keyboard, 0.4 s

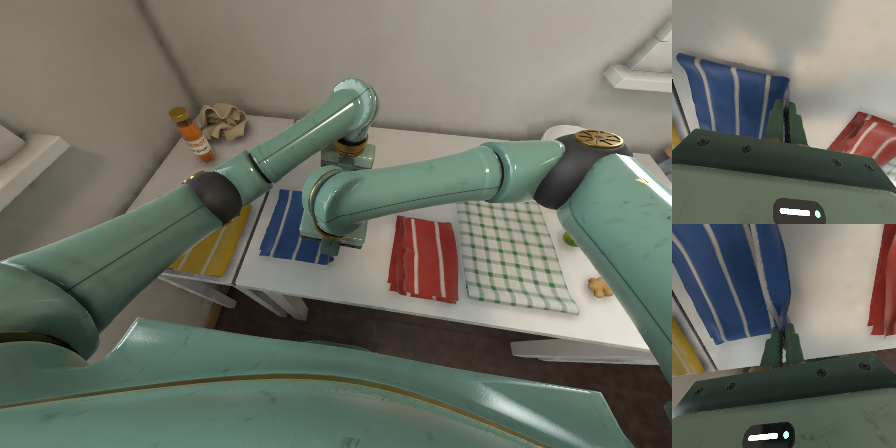R -10 442 208, -6 98 17, 98 8 -16, 6. L 20 442 368, -6 100 -2, 98 6 -18, 5. Base. Head 8 60. Camera 527, 0 87 50, 100 0 0

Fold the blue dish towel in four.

R> a37 r16 w7 L> a38 r16 w7 l2 x3
